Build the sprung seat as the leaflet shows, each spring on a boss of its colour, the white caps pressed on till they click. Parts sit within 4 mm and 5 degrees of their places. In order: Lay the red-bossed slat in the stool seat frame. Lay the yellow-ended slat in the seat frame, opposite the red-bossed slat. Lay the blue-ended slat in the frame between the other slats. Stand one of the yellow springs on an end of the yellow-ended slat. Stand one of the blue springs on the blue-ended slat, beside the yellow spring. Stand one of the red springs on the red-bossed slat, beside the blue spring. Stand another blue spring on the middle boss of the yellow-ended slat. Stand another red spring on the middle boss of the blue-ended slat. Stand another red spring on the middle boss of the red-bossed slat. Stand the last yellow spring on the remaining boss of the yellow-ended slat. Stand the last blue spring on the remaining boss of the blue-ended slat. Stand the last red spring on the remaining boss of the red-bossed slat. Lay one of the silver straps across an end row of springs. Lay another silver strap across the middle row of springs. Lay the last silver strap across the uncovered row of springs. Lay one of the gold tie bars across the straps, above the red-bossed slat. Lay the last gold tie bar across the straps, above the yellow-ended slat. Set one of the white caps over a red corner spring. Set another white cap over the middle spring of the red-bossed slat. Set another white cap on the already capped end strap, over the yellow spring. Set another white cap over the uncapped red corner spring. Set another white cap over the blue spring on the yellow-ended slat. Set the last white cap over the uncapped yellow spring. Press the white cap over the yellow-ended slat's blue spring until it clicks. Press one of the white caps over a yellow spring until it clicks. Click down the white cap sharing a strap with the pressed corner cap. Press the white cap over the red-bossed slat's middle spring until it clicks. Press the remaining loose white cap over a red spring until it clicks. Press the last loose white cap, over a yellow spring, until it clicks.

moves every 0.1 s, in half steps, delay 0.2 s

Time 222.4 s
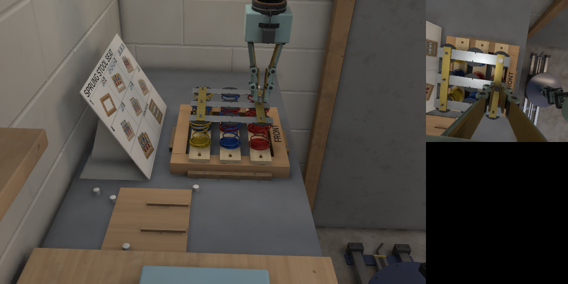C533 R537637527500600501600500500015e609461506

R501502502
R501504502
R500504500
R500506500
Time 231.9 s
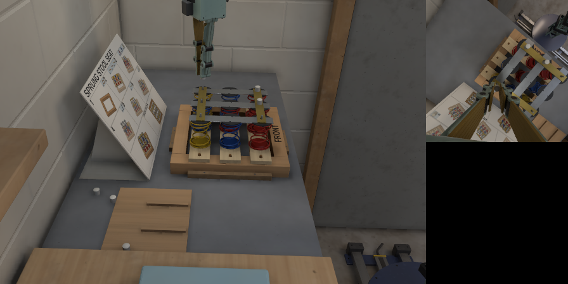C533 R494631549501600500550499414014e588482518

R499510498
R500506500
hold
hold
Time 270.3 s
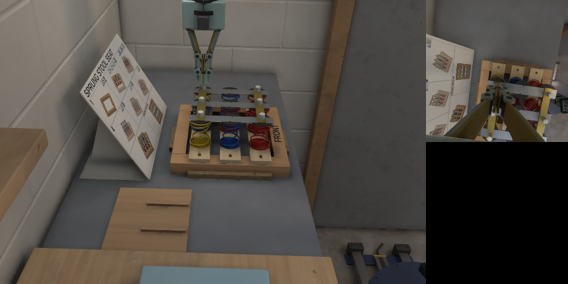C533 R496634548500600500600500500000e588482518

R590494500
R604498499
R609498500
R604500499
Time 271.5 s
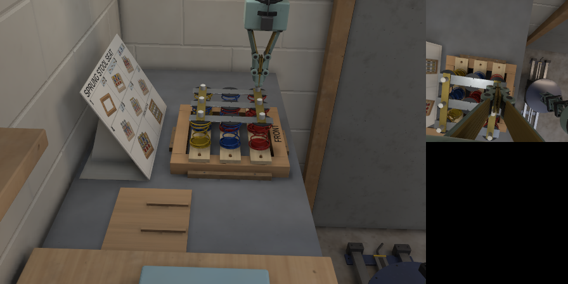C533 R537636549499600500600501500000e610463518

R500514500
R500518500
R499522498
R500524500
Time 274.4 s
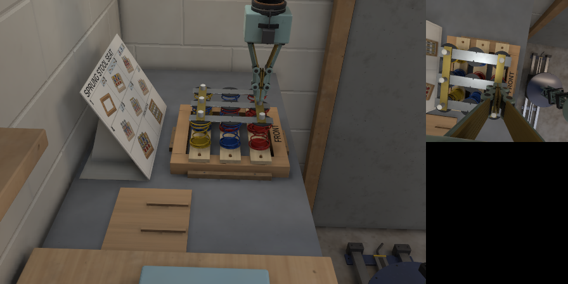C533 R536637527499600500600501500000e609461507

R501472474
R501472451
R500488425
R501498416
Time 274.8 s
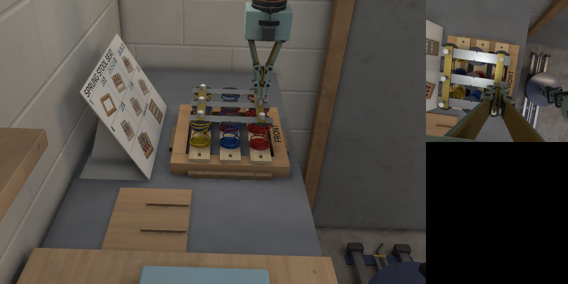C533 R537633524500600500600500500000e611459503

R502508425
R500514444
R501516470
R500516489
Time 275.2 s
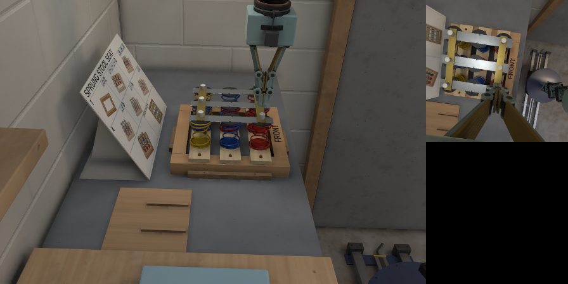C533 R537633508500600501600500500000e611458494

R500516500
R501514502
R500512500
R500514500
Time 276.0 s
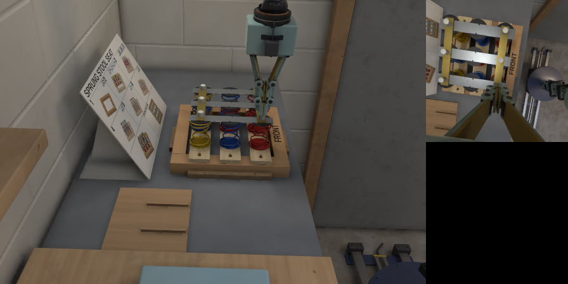C533 R537637506500600500600500500000e608459495

hold
hold
R500504500
R496484501
R478474500
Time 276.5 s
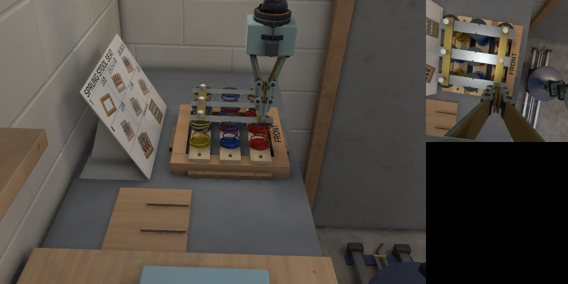C533 R537637506500600500600500500000e609459495

R455472500
R427486500
R408496500
R396500501
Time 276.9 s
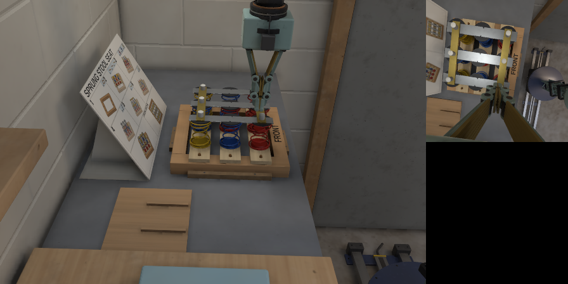C533 R531632506500600500600500500000e607460494

R389502501
R394502502
R402502501
R423510501
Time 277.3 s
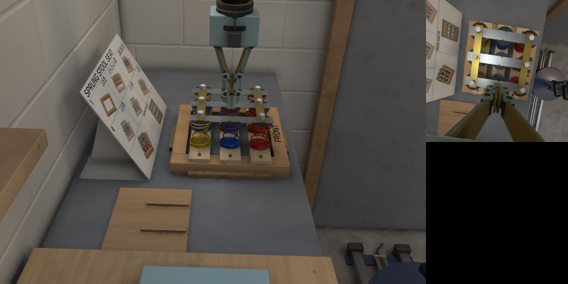C533 R509632506502600500600498500000e594470494

R445516501
R470518501
R489514500
R502512499
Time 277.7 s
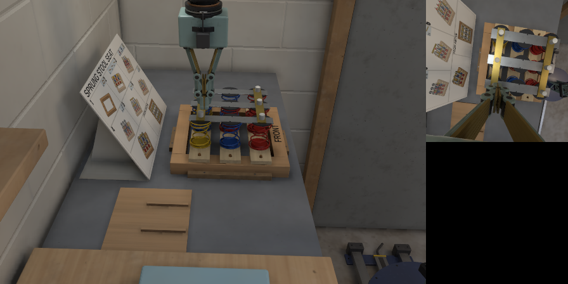C533 R495634506502600500600498500000e586478495

R502512499
R500512500
R500514500
R500518500
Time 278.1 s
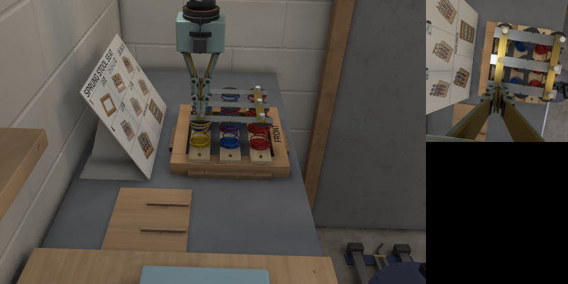C533 R494637506500600500600500500000e586478495

R500522500
R500524500
R500524500
hold
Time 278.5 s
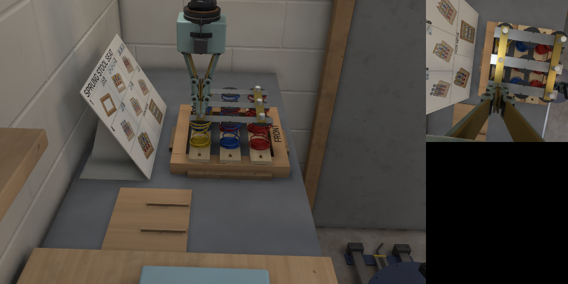C533 R494637506499600500600501500000e586478495

hold
R501506502
R503486501500500500540
R515458505500500500540
R531436510500500500540
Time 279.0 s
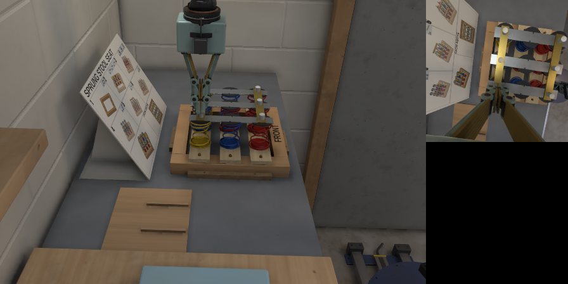C533 R494636506500600500600500500000e586478495

R554438518500500500540
R569448525499500498540
R581454527499500498540
R583454528499500498540
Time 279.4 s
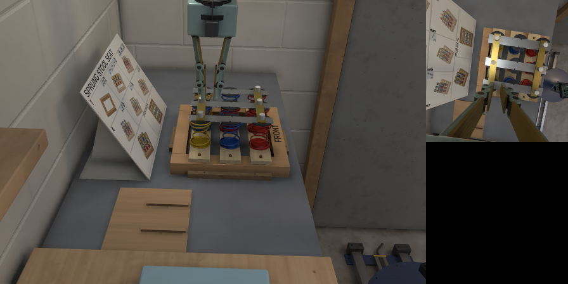C533 R504624509499600500600501500035e598467496

R585454528501500497540
R581456527500500496526
R570464523
R559470520
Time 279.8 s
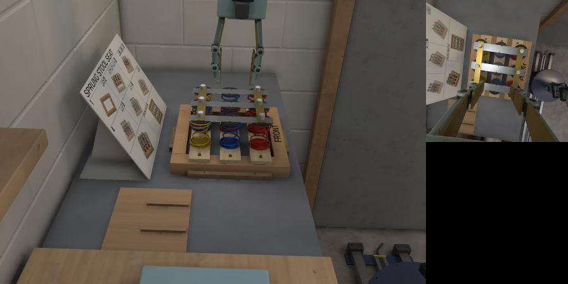C533 R521615515498600500600502500090e614456497

R544478514
R529484508
R515494505
R508496503
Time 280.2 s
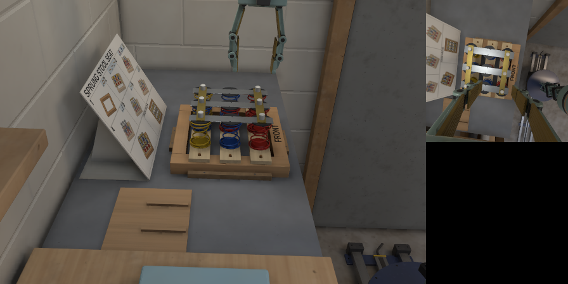C533 R531610518498600500600502500090e622451498

hold
hold
hold
hold
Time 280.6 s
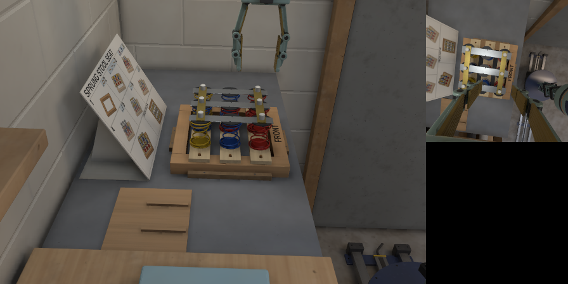C533 R532609518500600500600500500090e623451498

hold
hold
hold
hold
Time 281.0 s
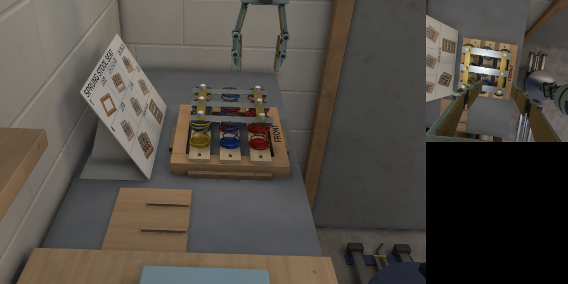C533 R532609518500600500600500500090e622451498

hold
hold
hold
hold
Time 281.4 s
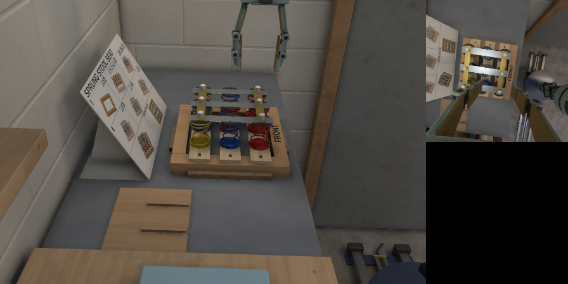C533 R532609518500600500600500500090e622451498

done
